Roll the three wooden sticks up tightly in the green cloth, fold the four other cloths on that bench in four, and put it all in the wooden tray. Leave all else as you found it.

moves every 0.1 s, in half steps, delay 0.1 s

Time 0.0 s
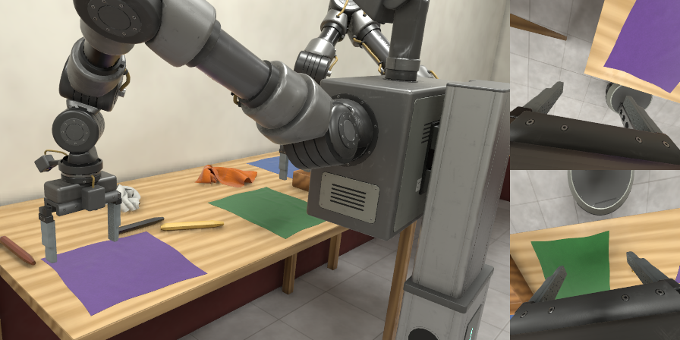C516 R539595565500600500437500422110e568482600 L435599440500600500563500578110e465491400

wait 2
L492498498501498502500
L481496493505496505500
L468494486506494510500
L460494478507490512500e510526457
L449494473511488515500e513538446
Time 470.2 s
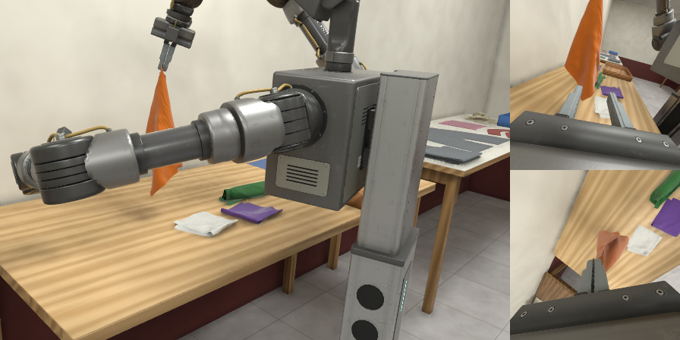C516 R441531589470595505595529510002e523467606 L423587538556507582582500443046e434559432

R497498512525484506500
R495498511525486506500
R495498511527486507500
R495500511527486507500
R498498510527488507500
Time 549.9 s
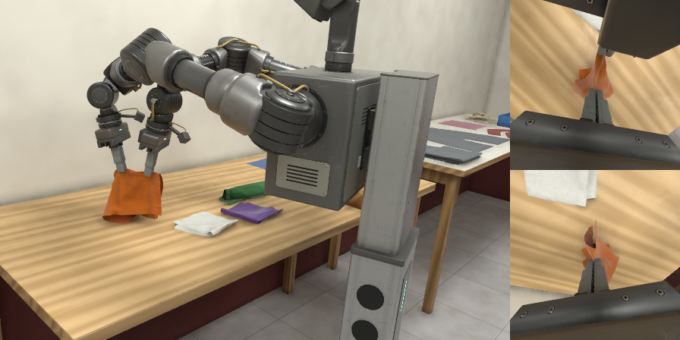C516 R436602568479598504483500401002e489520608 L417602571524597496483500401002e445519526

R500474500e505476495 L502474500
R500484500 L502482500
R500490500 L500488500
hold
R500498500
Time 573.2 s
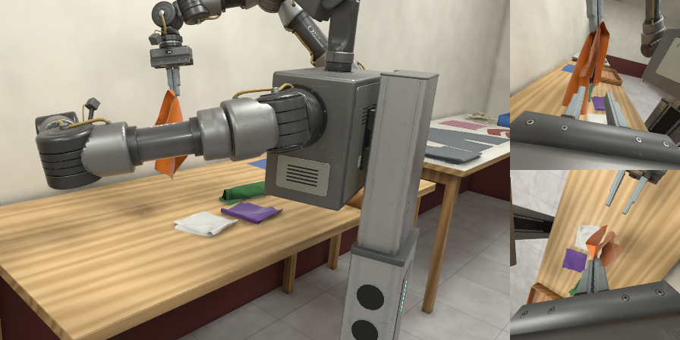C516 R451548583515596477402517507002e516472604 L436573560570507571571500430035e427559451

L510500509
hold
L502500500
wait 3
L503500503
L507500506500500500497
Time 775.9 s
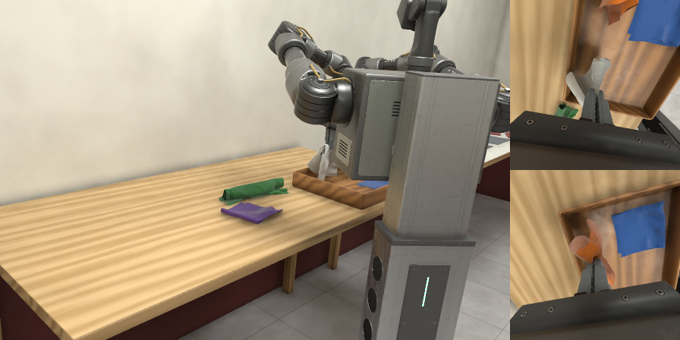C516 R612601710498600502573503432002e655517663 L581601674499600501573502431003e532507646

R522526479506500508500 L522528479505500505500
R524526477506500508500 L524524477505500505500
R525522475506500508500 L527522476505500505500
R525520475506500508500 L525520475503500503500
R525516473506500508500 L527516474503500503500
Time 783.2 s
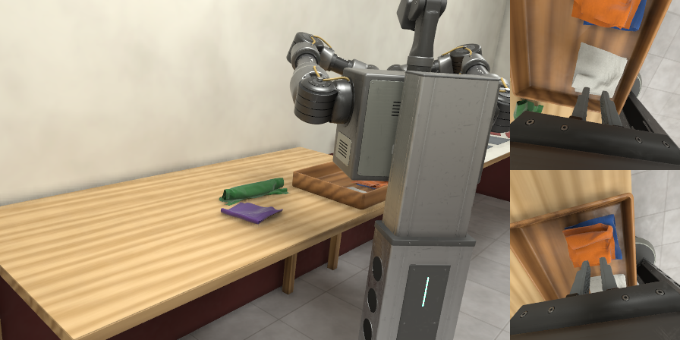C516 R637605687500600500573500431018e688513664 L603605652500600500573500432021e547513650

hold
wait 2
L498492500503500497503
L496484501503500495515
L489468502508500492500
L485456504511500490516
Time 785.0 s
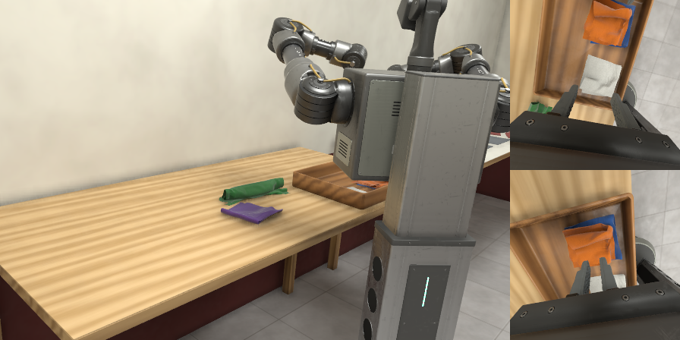C516 R637605687500600500573500431018e689513664 L598588654514598516573500432060e529503644

R498502500500492500503
R498506500500484500500
R496508499500476498500
R494510499500468498500
R492512498500464498500
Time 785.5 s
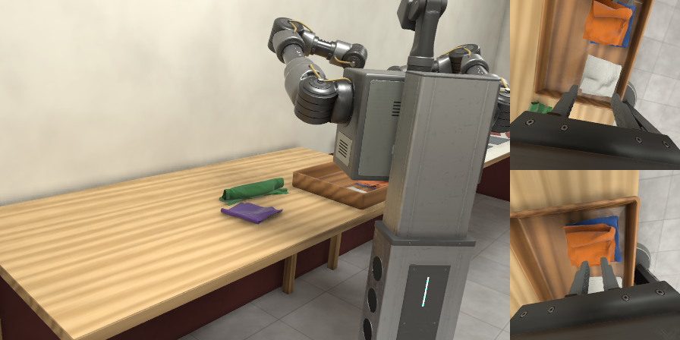C516 R636607687501600500581499442021e687513664 L598588654514598515573500432060e529503644

R492512498500460498500
R492512498500460498500
R492512500500462498500
R492512500500462498503e479498501
R492512500501462496500e478492499
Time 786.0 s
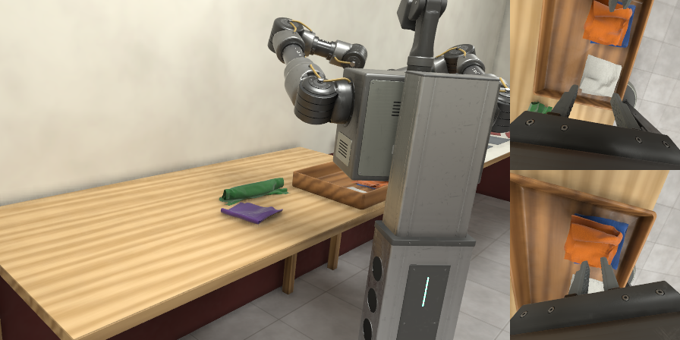C516 R634610687502600501596498472021e684514665 L598588654514598515573500432060e529503644

R492512498500462498504 Le503492497
R494514499499462498500
R492512498500460498500
R492512498500460498500
R492512500500462498500
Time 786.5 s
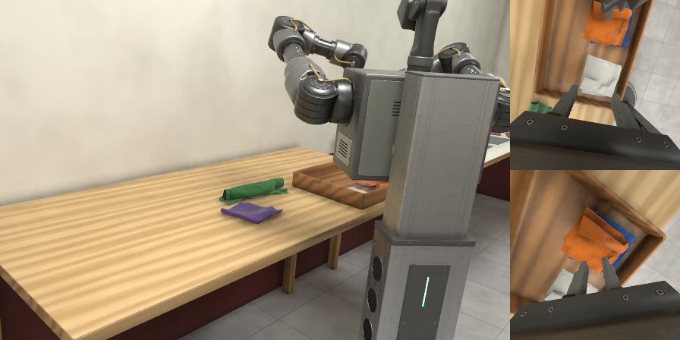C516 R632613687504600502600496506025e679513665 L598588654514598515573500432060e530502644

R492512500500462498500
R492512498500462498503
R494512499500462498500
R492514498500462498500
R492514500500462498500
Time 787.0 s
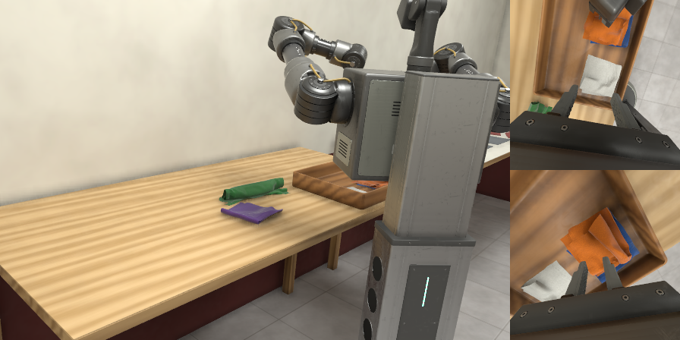C516 R630616687505600504592494539028e676514665 L598588654514598515573500432060e530502644

R492512498501462496500
R492512500501462496500
R492516498500462498500e495518505
R494528499500468500500
R496538499500478500500
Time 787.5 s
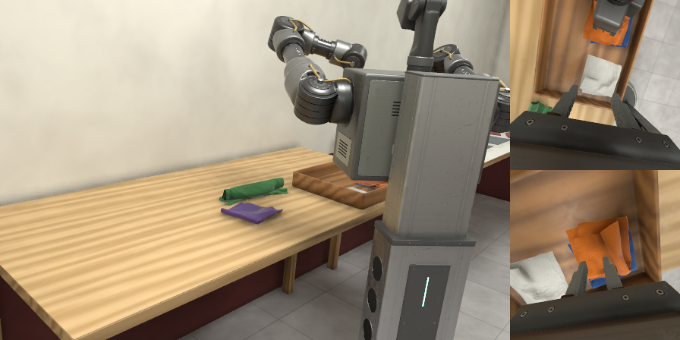C516 R628621686506600506572492569028e672517666 L598588654514598516573500432060e530502644

R500540500500488498500
R498534500
R498524500
R500514500
hold
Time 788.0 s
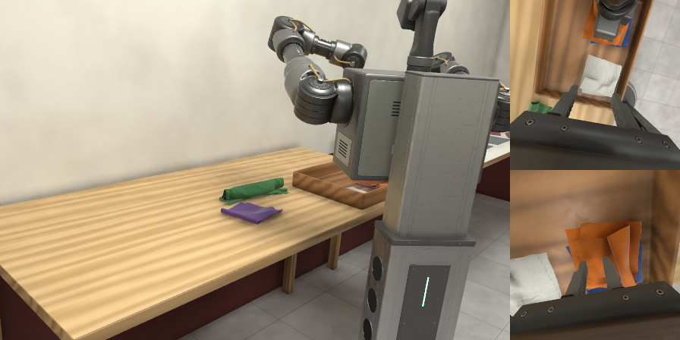C516 R628629686506600507568491573028e670522667 L598588654514598515573500432060e530502644

R502504500
R500506500
R500508500
R500508500
R500508500
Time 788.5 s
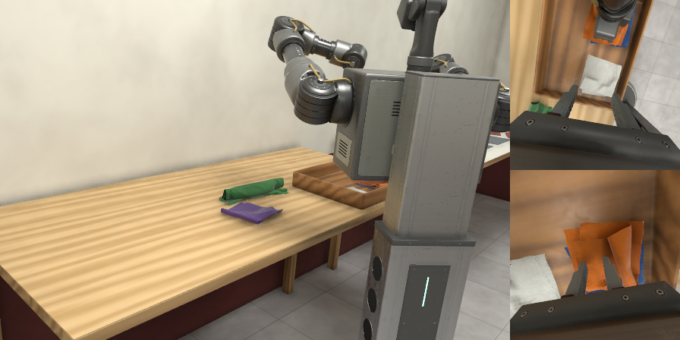C516 R628630686506600507568491572028e670523667 L598588654514598515573500432060e530502644

R500510498
R500510498
R500510500
R498510500
R498508500
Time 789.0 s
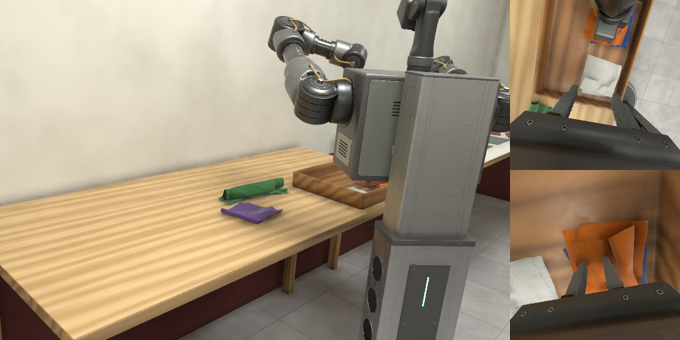C516 R628633686506600507568491572028e670525667 L598588654514598515573500432060e530502644

R500506500
hold
R500502500
hold
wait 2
R500500500502500499500
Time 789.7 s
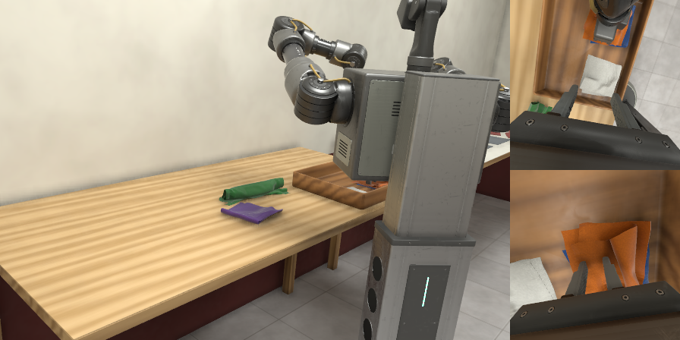C516 R628634686506600507568491572028e670526668 L598588654514598515573500432060e530502644

R500502500503500497500
R500504500503500497500
R500506500503500497500e498512501
Re503516503
hold
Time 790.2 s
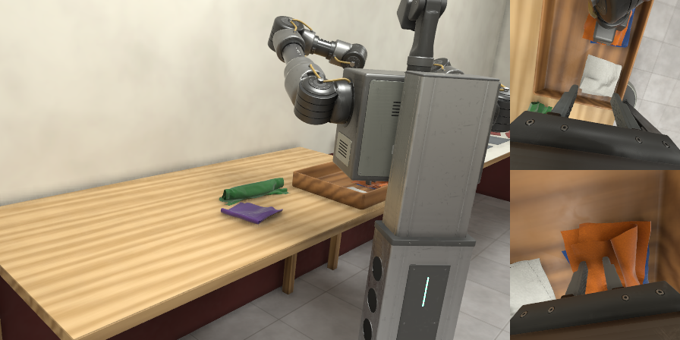C516 R628635686508599509568488572028e668527668 L598588653514598516573500432060e530502644

R500506500
hold
L500500500
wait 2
R502504500500500500508
R502504500500500500514
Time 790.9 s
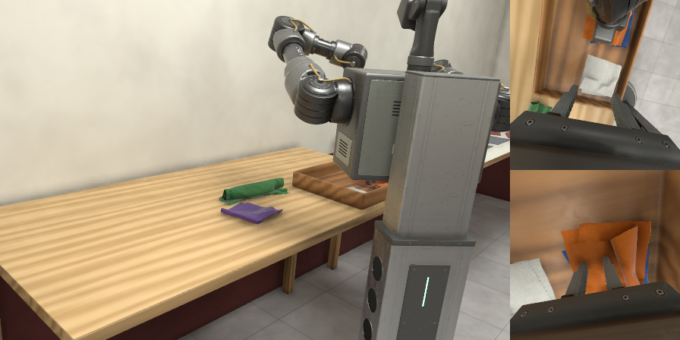C516 R628635686508599509568488572028e669528668 L598588653514598516573500432060e530502644

R503504503500500502500
R505504505498500501518
R507506504498500501500
R505506503498500501506
R507506506498500501500
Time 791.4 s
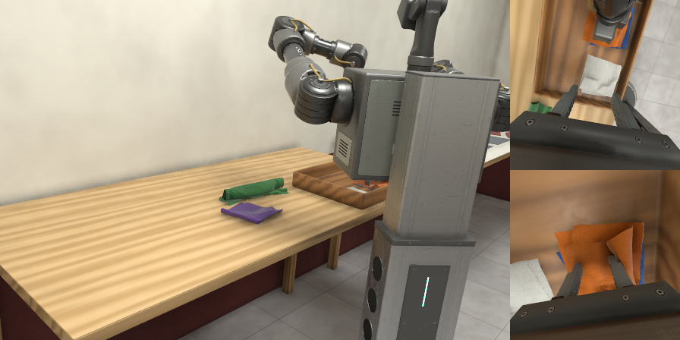C516 R629634687507599507568490572053e671528668 L598588653514598516573500432060e530502644

R505506505498500501506
R507506506
R507506504500500502507
R507506506
R507506506498500500506
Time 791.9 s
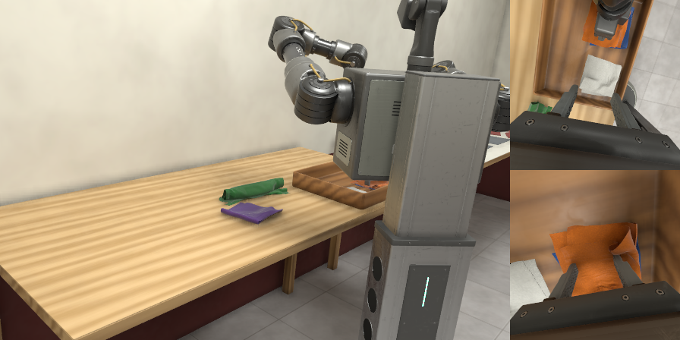C516 R630635689504600506569493572066e674529668 L598588653514598516573500432060e530502644

R507504506498500500500
R507506506498500500506
R507504506500500500500
R507504506500500500506
R509504506
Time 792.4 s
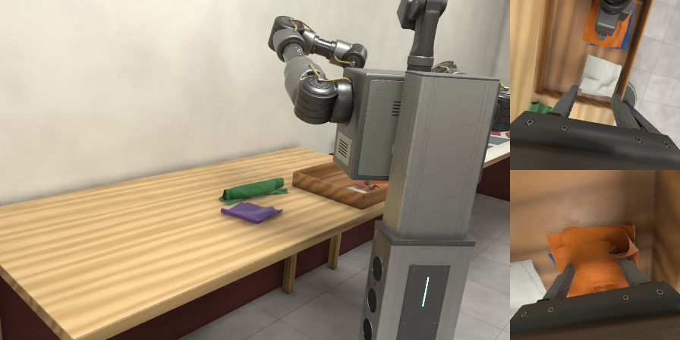C516 R631635690503600504569495573083e675529668 L598588653514598516573500432060e530502644

R507504506500500500506
R507504506
R507504506500500500506
R507504506
R507506506500500500507
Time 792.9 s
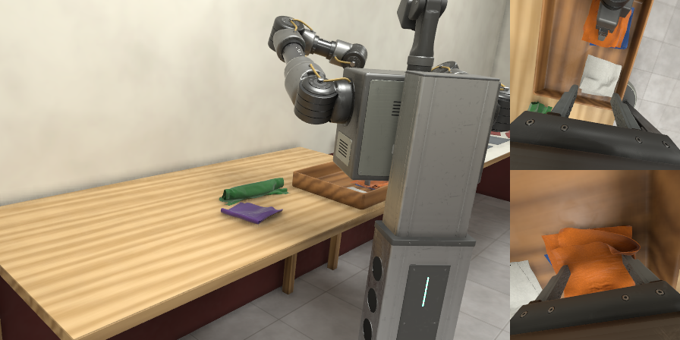C516 R632635691503600503569496573095e676529668 L598588653514598516573500432060e530502644

R507504506
R507504504498500500506
R507504506
R507506506
R507504506
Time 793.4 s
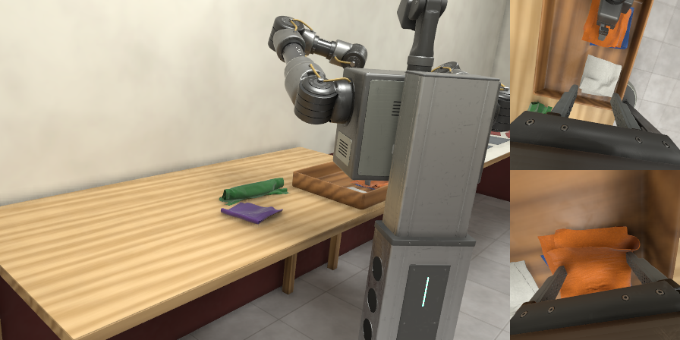C516 R634635693502600502569497573108e677530668 L598588654514598516573500432060e530502644

R507504504500500500500
hold
hold
hold
hold
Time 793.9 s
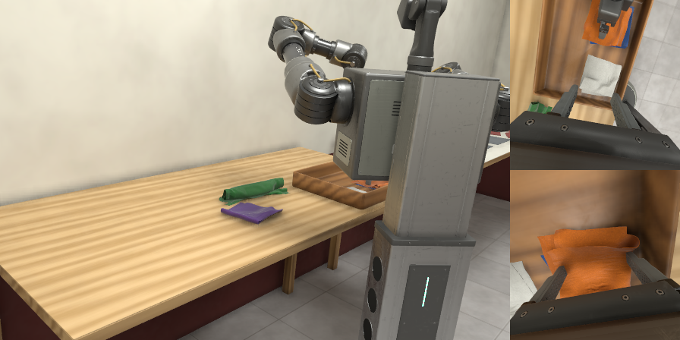C516 R634635693501600502569498573108e678530668 L598588653514598516573500432060e530502644

R502502500
R502498500
R502494500
R502488500
R500484500
R500482500
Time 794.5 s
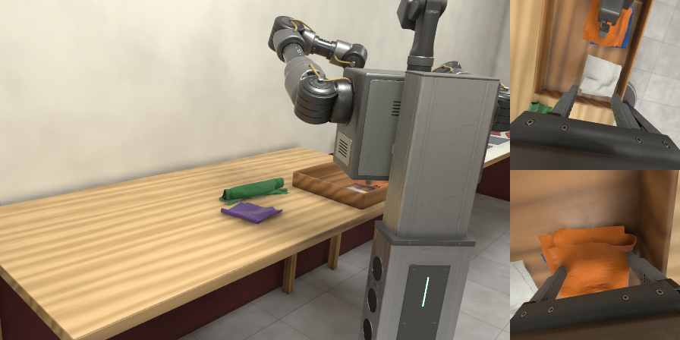C516 R635633694502600502569497573108e678528668 L598588654514598515573500432060e530502644

R500484500
R500488500
R500492500
R500494500
R500490500
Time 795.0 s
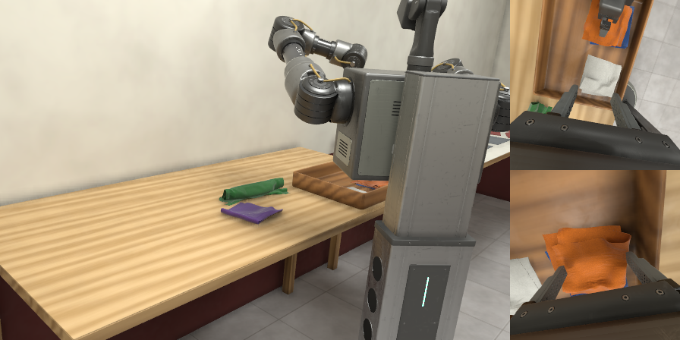C516 R634630694502600502569497573108e679526668 L598588654514598515573500432060e530502644

R499482498500500500495
R497470495
R495456495500500500490
R492444498500502500500
R489436502500506500492
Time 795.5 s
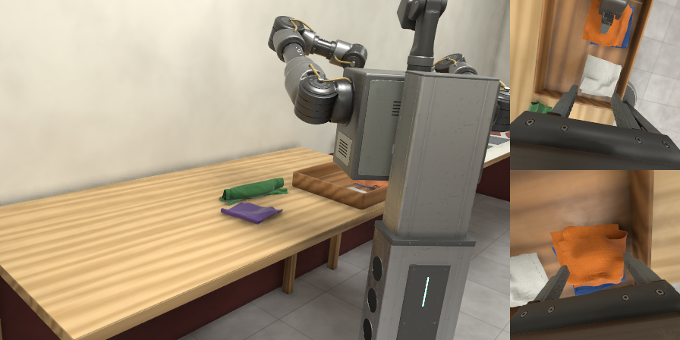C516 R634621693502600502569497572098e679520667 L598588654514598515573500432060e530502644

R484434506498510501500
R479436509498514501493
R476440513498516501500
R481448512498514501496
R483456510500512502500
